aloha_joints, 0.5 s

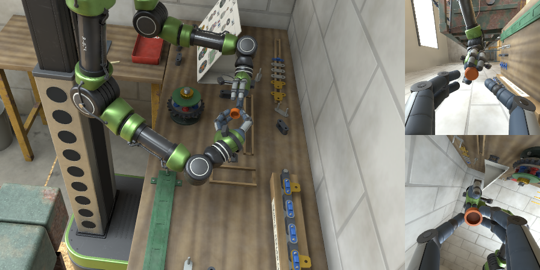R joints 22 -14 90 109 -73 138, 418 -105 1077, 13 99 -5, -90 9 -43, 24, tips 0 -21 146, 12 20 146, -12 20 146. L joints -8 -2 91 53 -83 -97, 422 -52 1072, -12 -99 5, 14 -7 -99, 44, tips 0 31 145, 12 -30 146, -12 -30 146. Torso joints 808. Base. Camera 335 -987 1894, -1 69 -72, 99 9 8
[-0.134, -0.042, 1.595, 0.927, -1.454, -1.688, 0.35, 0.000, 0.031, 0.145, 0.012, -0.030, 0.146, -0.012, -0.030, 0.146, 0.388, -0.247, 1.572, 1.908, -1.277, 2.416, 0.19, 0.000, -0.021, 0.146, 0.012, 0.020, 0.146, -0.012, 0.020, 0.146, 0.808, 0.000, 0.000, 0.000]

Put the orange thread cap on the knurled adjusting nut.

[-0.168, -0.047, 1.600, 0.928, -1.416, -1.666, 0.34, 0.000, 0.031, 0.145, 0.012, -0.029, 0.146, -0.012, -0.030, 0.146, 0.387, -0.241, 1.568, 1.895, -1.281, 2.437, 0.07, 0.000, -0.015, 0.144, 0.012, 0.016, 0.145, -0.012, 0.015, 0.145, 0.808, 0.000, 0.000, 0.000]
